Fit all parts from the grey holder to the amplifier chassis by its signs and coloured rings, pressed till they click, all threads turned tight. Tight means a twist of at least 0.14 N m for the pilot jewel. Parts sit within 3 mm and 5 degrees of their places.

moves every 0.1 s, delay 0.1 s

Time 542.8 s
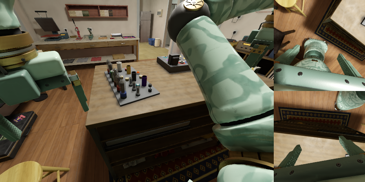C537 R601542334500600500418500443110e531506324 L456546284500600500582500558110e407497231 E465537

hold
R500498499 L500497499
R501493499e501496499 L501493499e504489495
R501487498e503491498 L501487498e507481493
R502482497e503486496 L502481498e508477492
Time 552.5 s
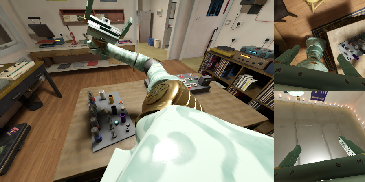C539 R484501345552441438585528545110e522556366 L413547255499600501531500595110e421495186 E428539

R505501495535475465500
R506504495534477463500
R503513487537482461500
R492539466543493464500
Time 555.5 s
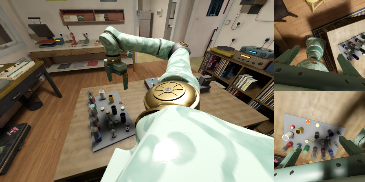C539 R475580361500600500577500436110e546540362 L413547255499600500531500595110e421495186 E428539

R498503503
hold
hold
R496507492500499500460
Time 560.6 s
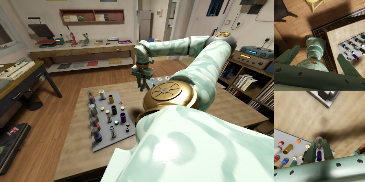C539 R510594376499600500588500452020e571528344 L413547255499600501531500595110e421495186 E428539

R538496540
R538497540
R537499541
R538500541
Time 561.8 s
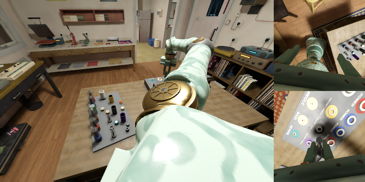C539 R559600423500600500588500453020e562534353 L413547255499600501531500595110e421495186 E428539

R502518506
R500510504
hold
hold
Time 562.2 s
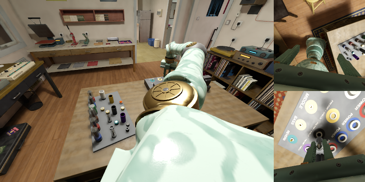C539 R560606424500600500588500453020e558538356 L413547255499600501531500595110e421495186 E428539

hold
hold
hold
R500502504
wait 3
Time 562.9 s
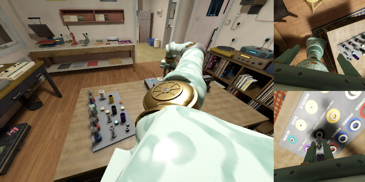C539 R560606425500600500588500453020e558539356 L413547255499600500531500595110e421495186 E428539

Re509501495
hold
Re511507494
R500501503
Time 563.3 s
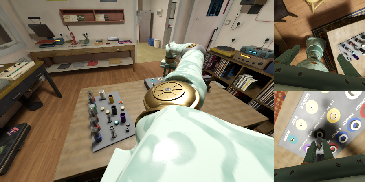C539 R560606425500600500588500453020e559541355 L413547255499600501531500595110e421495186 E428539

Re510508494
hold
R500502503
hold
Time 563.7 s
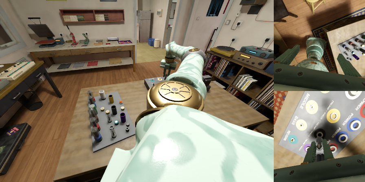C539 R560606425500600500588500453020e560544355 L413547255499600500531500595110e421495186 E428539

hold
R501509503
R502516504
R501517504
R500515503
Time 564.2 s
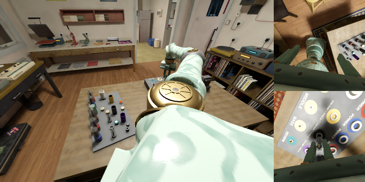C539 R561609425500600500588500453020e559545356 L413547255499600501531500595110e421495186 E428539

R500511503
R500508503
R500507503
R500506503e508503495
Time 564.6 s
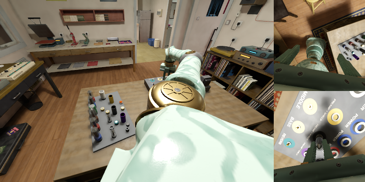C539 R561614425500600500588500453020e558547356 L413547255499600501531500595110e421495186 E428539

hold
hold
hold
hold
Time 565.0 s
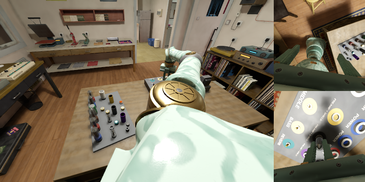C539 R561614425500600500588500453020e558548356 L413547255499600501531500595110e421495186 E428539

R500507503
R500510503
R500512503
R500514503
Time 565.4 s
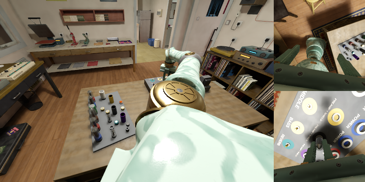C539 R561615425500600500588501453020e558548356 L413547255499600501531500595110e421495186 E428539

R500515503
hold
hold
R500511503
R500506503
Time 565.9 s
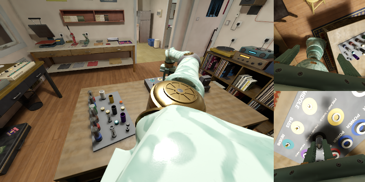C539 R561615426500600501588500453020e557549357 L413547255499600501531499595110e421495187 E428539

R500503503
R500501502
hold
hold
